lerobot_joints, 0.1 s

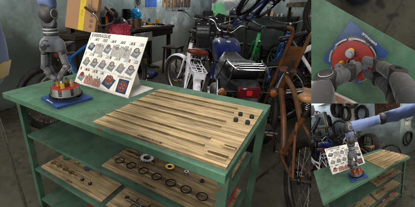R joints 81 4 -94 82 -84 -8 74, 736 179 113, 0 1 -100, -8 100 1, 0, tips 0 -12 176, 15 7 177, -15 9 177. Torso joints 784. Base. Camera -171 -511 403, 90 24 -37, 25 -97 0
{"j1.pos": 81.4, "j2.pos": 3.6, "j3.pos": -94.4, "j4.pos": 82.0, "j5.pos": -83.6, "j6.pos": -8.2, "j7.pos": 73.8, "grip.pos": 0, "thumb_x.pos": 0.0, "thumb_y.pos": -12.2, "thumb_z.pos": 175.8, "index_x.pos": 15.2, "index_y.pos": 7.4, "index_z.pos": 177.3, "middle_x.pos": -15.2, "middle_y.pos": 9.2, "middle_z.pos": 177.2, "t1.pos": 784.4, "forward.pos": 0.0, "left.pos": 0.0, "turn_left.pos": 0.0}

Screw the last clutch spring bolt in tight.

{"j1.pos": 81.1, "j2.pos": 3.7, "j3.pos": -94.4, "j4.pos": 82.2, "j5.pos": -83.5, "j6.pos": -8.6, "j7.pos": 98.4, "grip.pos": 0, "thumb_x.pos": 0.0, "thumb_y.pos": -5.7, "thumb_z.pos": 173.1, "index_x.pos": 15.2, "index_y.pos": 2.5, "index_z.pos": 175.5, "middle_x.pos": -15.2, "middle_y.pos": 4.3, "middle_z.pos": 175.3, "t1.pos": 784.6, "forward.pos": 0.0, "left.pos": 0.0, "turn_left.pos": 0.0}
